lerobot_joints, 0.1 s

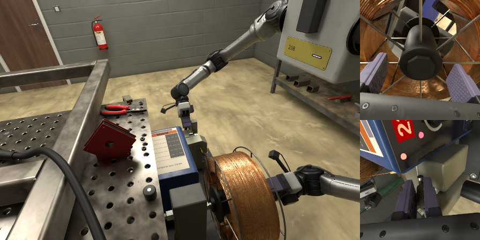R joints 37 39 -57 86 91 -58 25, 507 -148 784, 0 69 -72, 0 -72 -69, 15. L joints 16 61 -78 115 -72 -70 50, 396 303 823, 100 -1 0, 0 -31 -95, 94. Torso joints 349. Base. Camera 669 604 1343, -14 -81 -57, -97 22 -7
{"right_j1.pos": 37.2, "right_j2.pos": 38.6, "right_j3.pos": -57.3, "right_j4.pos": 86.3, "right_j5.pos": 91.0, "right_j6.pos": -58.3, "right_j7.pos": 24.8, "right_grip.pos": 16, "left_j1.pos": 16.0, "left_j2.pos": 60.9, "left_j3.pos": -78.1, "left_j4.pos": 114.9, "left_j5.pos": -71.6, "left_j6.pos": -70.1, "left_j7.pos": 50.2, "left_grip.pos": 100, "t1.pos": 348.8, "forward.pos": 0.0, "left.pos": 0.0, "turn_left.pos": 0.0}

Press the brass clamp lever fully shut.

{"right_j1.pos": 41.5, "right_j2.pos": 38.1, "right_j3.pos": -62.1, "right_j4.pos": 89.6, "right_j5.pos": 81.3, "right_j6.pos": -61.8, "right_j7.pos": 35.4, "right_grip.pos": 8, "left_j1.pos": 13.6, "left_j2.pos": 61.9, "left_j3.pos": -78.7, "left_j4.pos": 116.8, "left_j5.pos": -73.6, "left_j6.pos": -72.2, "left_j7.pos": 50.2, "left_grip.pos": 100, "t1.pos": 348.6, "forward.pos": -0.1, "left.pos": 0.2, "turn_left.pos": 0.0}
